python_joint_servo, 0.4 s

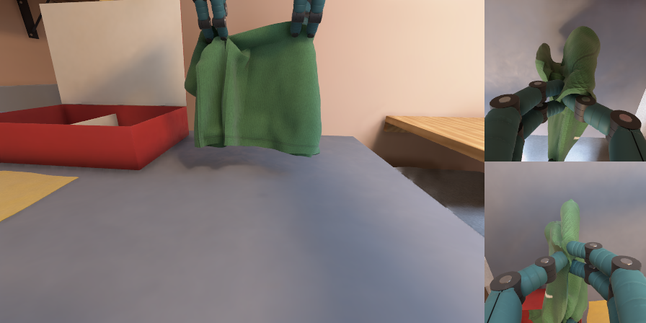R joints 136 40 -94 66 -60 89 53, 572 -27 1037, -1 6 -100, -100 0 1, 0, tips 0 -6 143, 12 9 145, -12 9 145. L joints 134 51 -93 73 -63 89 49, 578 108 1035, 0 -5 -100, 100 0 0, 0, tips 0 6 142, 12 -8 145, -12 -7 144. Torso joints 404. Base. Head 8 22. Camera 190 13 969, 92 13 -37, 14 -99 0
right.servo_j([2.380, 0.698, -1.633, 1.144, -1.050, 1.554, 0.919])
right.gripper.move(0.000)
right.move_thumb(0.000, -0.006, 0.143)
right.move_index(0.012, 0.009, 0.145)
right.move_middle(-0.012, 0.009, 0.145)
left.servo_j([2.347, 0.898, -1.631, 1.280, -1.098, 1.558, 0.851])
left.gripper.move(0.000)
left.move_thumb(0.000, 0.006, 0.142)
left.move_index(0.012, -0.008, 0.145)
left.move_middle(-0.012, -0.007, 0.144)
torso.move(0.404)
base.move(0.000, 0.000, 0.000)
head.move(0.138, 0.384)

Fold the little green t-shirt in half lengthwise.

right.servo_j([2.383, 0.697, -1.632, 1.141, -1.050, 1.558, 0.917])
right.move_thumb(0.000, 0.010, 0.134)
right.move_index(0.012, -0.006, 0.138)
right.move_middle(-0.012, -0.004, 0.139)
left.servo_j([2.350, 0.897, -1.630, 1.276, -1.097, 1.563, 0.851])
left.move_thumb(0.000, -0.009, 0.134)
left.move_index(0.012, 0.005, 0.139)
left.move_middle(-0.012, 0.006, 0.138)
